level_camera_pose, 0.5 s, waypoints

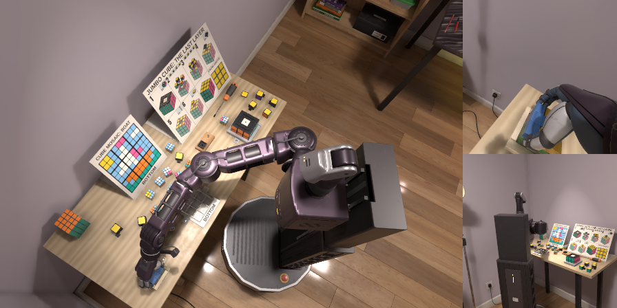R -167 1176 59, 21 97 -12, -53 0 -85, 54, tips 12 5 104, 20 71 105, 5 72 105, -8 36 47, -18 35 43. Base. Camera 1239, 7 91 41, 100 -8 0
R458794265521597488447500415054t500500500i500500500m500500500r500500500l500500500 B500500500

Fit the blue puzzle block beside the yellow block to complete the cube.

R458794265521597488447501415069t500494500i500508500m500508500r500498505l500498504
